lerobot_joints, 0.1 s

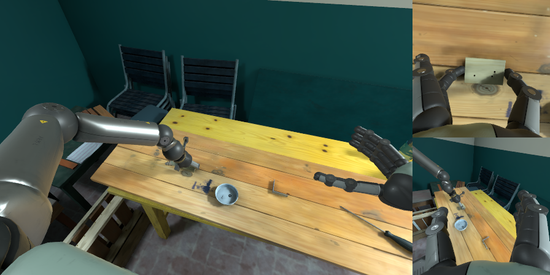R joints -8 53 21 136 -46 10 148, 483 -178 407, 56 81 -16, 82 -53 21, 126, tips 0 -75 145, 23 74 147, 0 74 147, -23 74 147. L joints 77 47 -112 91 -40 -27 -142, 607 289 19, 42 3 -91, 1 -100 -2, 74, tips 0 53 146, 23 -94 137, 0 -38 147, -23 -94 137. Torso joints 788. Camera 131 25 737, 67 23 -71, 32 -95 0
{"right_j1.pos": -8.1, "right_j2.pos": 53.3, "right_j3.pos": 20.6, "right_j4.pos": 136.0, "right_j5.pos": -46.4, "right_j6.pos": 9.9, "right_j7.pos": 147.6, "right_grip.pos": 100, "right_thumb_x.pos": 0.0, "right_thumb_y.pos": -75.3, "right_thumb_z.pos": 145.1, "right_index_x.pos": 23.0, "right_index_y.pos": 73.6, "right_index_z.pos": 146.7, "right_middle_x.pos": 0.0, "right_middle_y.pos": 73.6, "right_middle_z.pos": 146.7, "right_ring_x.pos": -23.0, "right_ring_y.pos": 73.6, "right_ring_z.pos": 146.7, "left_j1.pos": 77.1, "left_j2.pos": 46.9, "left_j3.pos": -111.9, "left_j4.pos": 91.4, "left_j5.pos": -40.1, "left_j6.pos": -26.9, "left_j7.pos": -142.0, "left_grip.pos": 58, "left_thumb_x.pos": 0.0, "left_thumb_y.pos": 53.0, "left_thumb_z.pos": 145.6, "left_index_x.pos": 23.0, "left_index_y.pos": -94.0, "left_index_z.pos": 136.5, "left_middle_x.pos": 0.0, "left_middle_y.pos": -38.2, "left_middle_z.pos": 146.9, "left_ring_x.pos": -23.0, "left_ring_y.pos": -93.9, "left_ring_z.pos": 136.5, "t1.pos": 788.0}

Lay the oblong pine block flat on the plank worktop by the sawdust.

{"right_j1.pos": -8.0, "right_j2.pos": 53.3, "right_j3.pos": 20.5, "right_j4.pos": 136.0, "right_j5.pos": -46.4, "right_j6.pos": 9.8, "right_j7.pos": 147.6, "right_grip.pos": 100, "right_thumb_x.pos": 0.0, "right_thumb_y.pos": -75.3, "right_thumb_z.pos": 145.1, "right_index_x.pos": 23.0, "right_index_y.pos": 73.6, "right_index_z.pos": 146.8, "right_middle_x.pos": 0.0, "right_middle_y.pos": 73.6, "right_middle_z.pos": 146.8, "right_ring_x.pos": -23.0, "right_ring_y.pos": 73.6, "right_ring_z.pos": 146.8, "left_j1.pos": 77.0, "left_j2.pos": 46.7, "left_j3.pos": -112.1, "left_j4.pos": 91.2, "left_j5.pos": -40.4, "left_j6.pos": -27.2, "left_j7.pos": -141.9, "left_grip.pos": 44, "left_thumb_x.pos": 0.0, "left_thumb_y.pos": 35.0, "left_thumb_z.pos": 144.6, "left_index_x.pos": 23.0, "left_index_y.pos": -90.8, "left_index_z.pos": 139.1, "left_middle_x.pos": 0.0, "left_middle_y.pos": -22.2, "left_middle_z.pos": 143.9, "left_ring_x.pos": -23.0, "left_ring_y.pos": -90.8, "left_ring_z.pos": 139.1, "t1.pos": 787.9}
